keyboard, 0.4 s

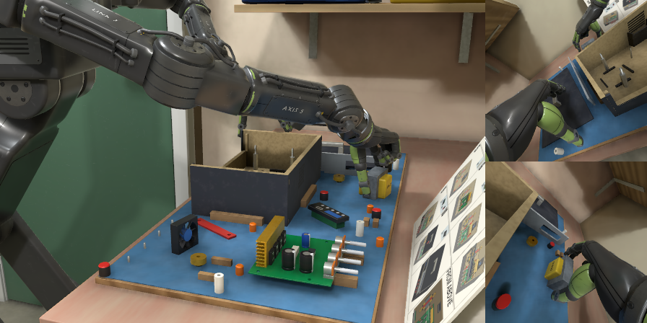R 263 342 1013, 28 95 11, 53 -25 81, 81, tips 15 -1 124, 23 94 125, 6 95 125, -10 40 66, -21 39 60. L 50 300 1256, 17 98 -6, -94 18 29, 96, tips 15 12 123, 21 -106 124, 4 -106 125, -13 -107 122, -28 -104 102. Base. Camera 390, 0 29 96, 100 1 0

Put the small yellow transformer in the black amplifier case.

R> x17 thumb 0 5 0 index 0 -5 0 middle 0 -5 0
